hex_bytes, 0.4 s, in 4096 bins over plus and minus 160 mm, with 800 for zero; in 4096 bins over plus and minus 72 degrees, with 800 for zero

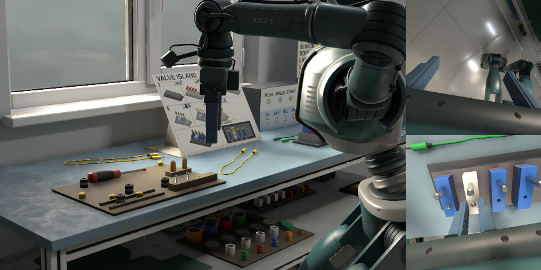R 449 390 2139, 0 100 0, 62 0 79, 17. L 23 216 1072, 0 100 0, 8 0 100, 110. Base. Camera 475, 0 21 98, 100 -1 0

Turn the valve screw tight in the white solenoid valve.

8007FE7FF803800274D8C800800800800800800000800800800
